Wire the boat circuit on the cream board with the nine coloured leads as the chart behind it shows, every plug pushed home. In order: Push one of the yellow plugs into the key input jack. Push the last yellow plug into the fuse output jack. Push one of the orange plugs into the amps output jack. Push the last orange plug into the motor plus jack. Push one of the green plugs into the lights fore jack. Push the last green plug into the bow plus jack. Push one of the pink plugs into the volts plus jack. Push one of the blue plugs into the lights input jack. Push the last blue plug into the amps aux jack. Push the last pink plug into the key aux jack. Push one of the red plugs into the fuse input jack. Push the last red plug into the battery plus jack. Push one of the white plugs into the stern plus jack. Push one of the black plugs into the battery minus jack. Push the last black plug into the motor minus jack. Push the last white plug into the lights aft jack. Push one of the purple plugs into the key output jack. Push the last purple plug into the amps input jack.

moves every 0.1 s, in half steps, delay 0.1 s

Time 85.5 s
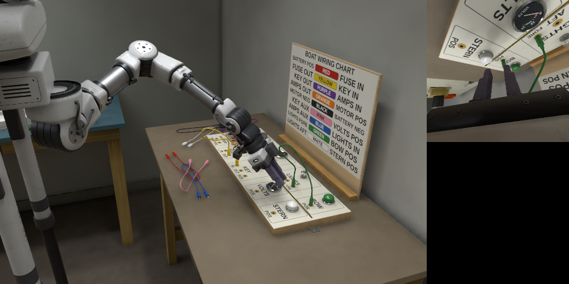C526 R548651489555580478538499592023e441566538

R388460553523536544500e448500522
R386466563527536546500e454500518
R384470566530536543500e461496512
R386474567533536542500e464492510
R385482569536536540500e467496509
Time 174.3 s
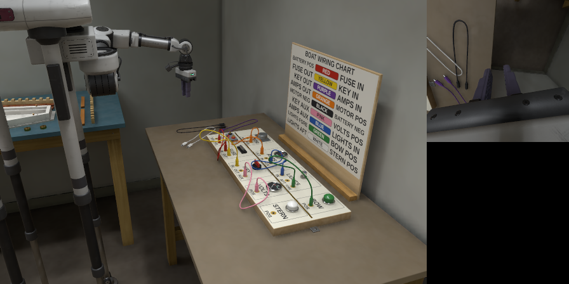C526 R465644671494600496439499579023e380570654

R516504364472480531500e565502509
R518504365471480528500e565512509
R518506365469480527500e563520508
R517506366467478527500e556526507
R517506366467478527500e555534506
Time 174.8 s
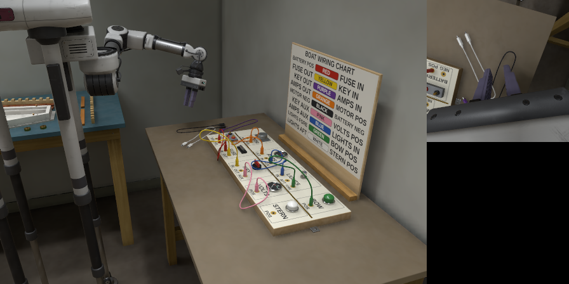C526 R469645637472592471426499568023e396571656

R516512374469480523500e546542506
R515522390473484520500e544550505
R512542419478486514500e533554505
R507560448485490508500e525552503
R503574475
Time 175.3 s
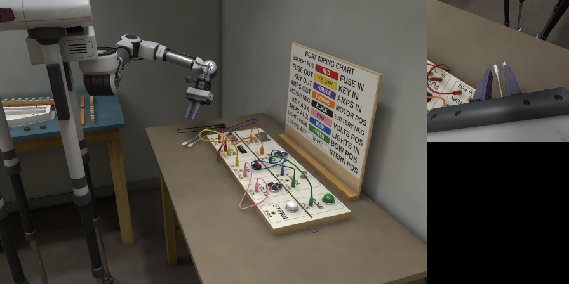C526 R472650608463575446417499556023e408581657

R502574492
R503558499
R500536500
R499516502
R499506502
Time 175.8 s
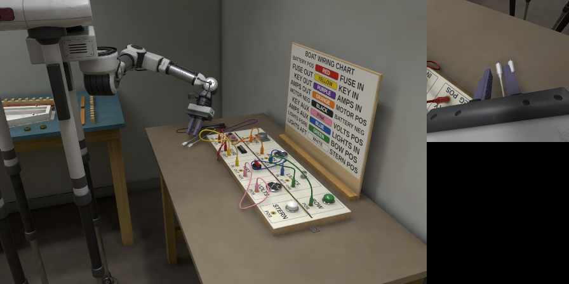C526 R473665605463573443416499554023e411592657

hold
hold
hold
R500506496
R497512492
R494524484
